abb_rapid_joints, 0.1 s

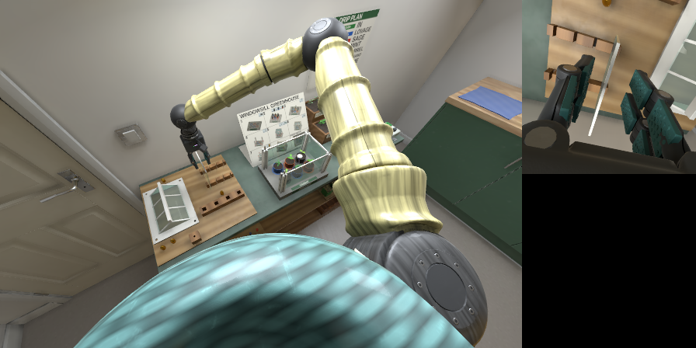R joints 106 24 58 101 -79 -63 64, 726 -16 1043, 0 1 -100, -9 100 1, 44. Torso joints 827. Base. Head -25 53. Camera 117 -32 1667, 54 -25 -80, -42 -91 0
MoveAbsJ [105.7,24.3,57.9,100.7,-79.1,-62.6,64.3], vmax, fine, tool0;
g_MoveTo 43.7;
Set_torso [826.7];
Set_base [0.0,0.0,0.0];
Set_head [-25.0,53.1];

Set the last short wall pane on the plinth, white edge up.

MoveAbsJ [104.5,24.0,58.2,97.6,-78.4,-62.0,61.7], vmax, fine, tool0;
g_MoveTo 22.0;
Set_torso [825.6];
Set_head [-24.8,53.0];
